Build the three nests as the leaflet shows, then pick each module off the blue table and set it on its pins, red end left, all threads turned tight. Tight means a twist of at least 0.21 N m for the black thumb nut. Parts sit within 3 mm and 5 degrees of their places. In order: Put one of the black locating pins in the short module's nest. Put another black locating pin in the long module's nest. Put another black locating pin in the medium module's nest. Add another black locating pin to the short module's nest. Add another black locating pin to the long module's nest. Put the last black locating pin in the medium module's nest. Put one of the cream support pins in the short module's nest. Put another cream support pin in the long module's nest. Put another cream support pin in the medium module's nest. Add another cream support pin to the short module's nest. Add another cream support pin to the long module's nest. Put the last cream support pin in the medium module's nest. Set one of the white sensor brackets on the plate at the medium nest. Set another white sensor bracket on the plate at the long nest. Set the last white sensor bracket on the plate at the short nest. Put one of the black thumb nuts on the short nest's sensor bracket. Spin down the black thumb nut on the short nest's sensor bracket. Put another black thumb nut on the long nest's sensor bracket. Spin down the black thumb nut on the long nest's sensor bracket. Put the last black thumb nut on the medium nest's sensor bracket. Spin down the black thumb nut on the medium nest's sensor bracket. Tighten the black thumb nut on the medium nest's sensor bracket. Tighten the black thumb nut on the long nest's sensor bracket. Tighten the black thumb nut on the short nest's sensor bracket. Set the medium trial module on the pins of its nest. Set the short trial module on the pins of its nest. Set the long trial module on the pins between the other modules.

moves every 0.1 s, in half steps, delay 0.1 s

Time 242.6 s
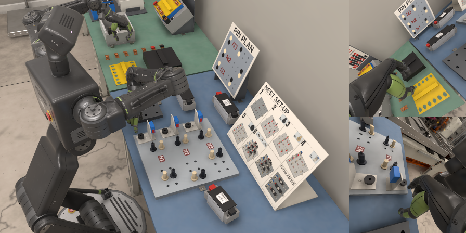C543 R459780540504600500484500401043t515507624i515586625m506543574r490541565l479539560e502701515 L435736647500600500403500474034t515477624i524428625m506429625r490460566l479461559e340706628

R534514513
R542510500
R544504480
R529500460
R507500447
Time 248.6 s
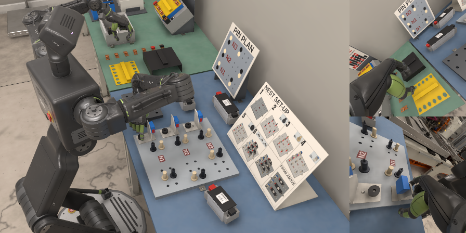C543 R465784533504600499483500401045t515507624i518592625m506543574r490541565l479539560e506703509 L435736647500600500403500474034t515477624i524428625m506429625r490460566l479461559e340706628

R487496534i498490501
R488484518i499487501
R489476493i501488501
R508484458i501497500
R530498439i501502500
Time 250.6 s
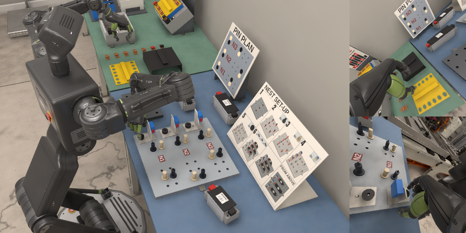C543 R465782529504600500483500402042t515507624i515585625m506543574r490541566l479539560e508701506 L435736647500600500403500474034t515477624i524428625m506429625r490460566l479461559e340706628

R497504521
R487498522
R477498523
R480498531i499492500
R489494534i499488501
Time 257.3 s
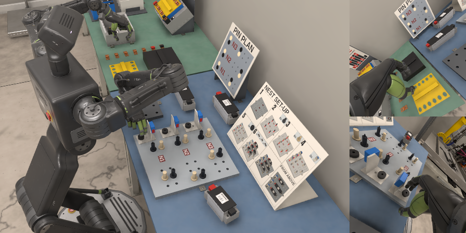C543 R462778532500600501544500410055t515512624i524582626m506582625r490541566l479539560e502697515 L435736647500600500403500474034t515477624i524428625m506429625r490460566l479461559e340705628

R501492492500486500500t500508500i500494500m500495500
R503492490500484500500t500502500i500496500m500496500
R503490490500482500500t500503500
R502490488500480502500t500503499i500496499m500496499
R502492488498480502500t500502500i500499500m500499500
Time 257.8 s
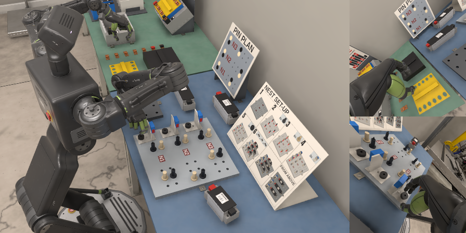C543 R463776530499600501557501418034t515522625i524570626m506571625r490541566l479539560e502695514 L435736647500600500403500474034t515477624i524428625m506429625r490460566l479461559e340705628

R503492490498480500500
R503492490500480500500i500501500
R503492490500482500500
R503494490498484500500
R501496490498484500500
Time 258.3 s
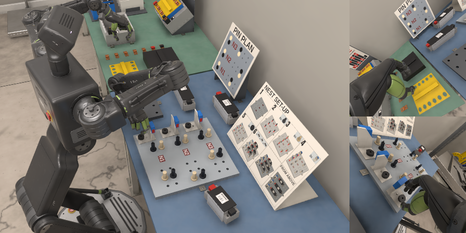C543 R463774528498600500571501430031t515524624i524569625m506569625r490541566l479539560e502693513 L435736647500600500403500474034t515477624i524428625m506429625r490460566l479461559e340705628

R501498490500486502500
R501500492500488502500
R501502494500490500500
R501506494500492500500
R499512496
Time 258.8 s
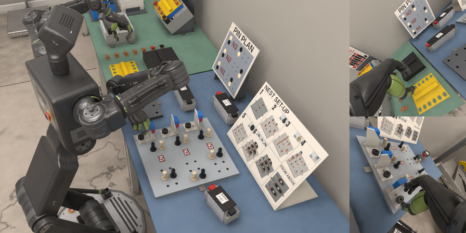C543 R464775526497600499580502439031t515524625i524569625m506570625r490541566l479539560e503692512 L435736647500600500403500474034t515477624i524428625m506429625r490460566l479461559e340705628

R499516496
R500514498
R500512498
R499510496
R499506496
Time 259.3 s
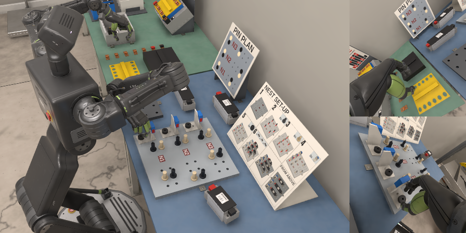C543 R464778526497600499581502441031t515524625i524569625m506570625r490541566l479539560e503695513 L435736647500600500403500474034t515477624i524428625m506429625r490460566l479461559e340705628

R500504498
hold
hold
hold
R497506496500498498500
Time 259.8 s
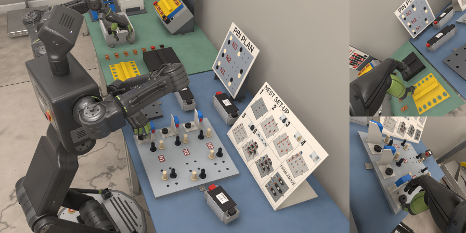C543 R464780526497600499580502441031t515524625i524569625m506570625r490541566l479539560e503696514 L435736647500600500403500474034t515477624i524428625m506429625r490460566l479461559e340705628

R497514494
R497520496500498500500
R499520496
R500512498
R500504498
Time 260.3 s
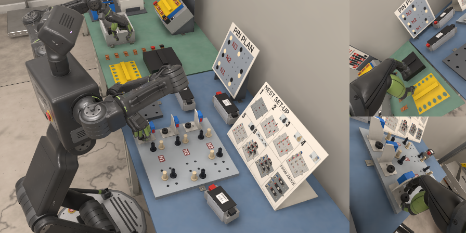C543 R463784526497600499581501442031t515524625i524569625m506570625r490541566l479539560e502699515 L435736647500600500403500474034t515477624i524428625m506429625r490460566l479461559e340705628

hold
hold
R501496496502500500500t500506500i500496500m500495500
hold
Rt500505500i500496500m500495500
R500500498t500500499i500496500m500495500
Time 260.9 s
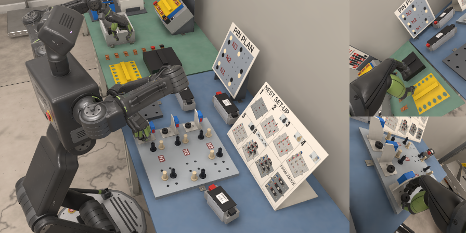C543 R463784526497600499581502442024t515527625i524566625m506566625r490541566l479539560e502699515 L435736647500600500403500474034t515477624i524428625m506429625r490460566l479461559e340705628

Ri500496500m500499499
R500500498500504500500i500496500m500500499
R500500498498516502500i500498500
R500498498497530505500t501512498i499496499m500493498r500500499l500500499
R500498498495536507500t502521494i498492497m499488496r500500497l500500497
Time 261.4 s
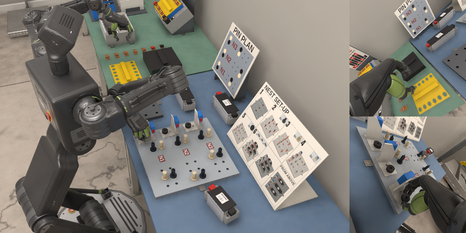C543 R464785526497600499578502438023t515526624i524562625m506565625r490541566l479539560e502700514 L435736647500600500403500474034t515477624i524428625m506429625r490460566l479461559e340705628

R500500498495538507500t502519495
R499500496495538507500t504521493i498490496m499487495r500500497l501500497
R499498494497536506500t506524492i498489496m500486494r500500497l501501498
R497500494499536506500t507527490i498488496m500485494l501501498
R497500494499538504500t507530488i498487495m500484493r500500497l500500498e508504485
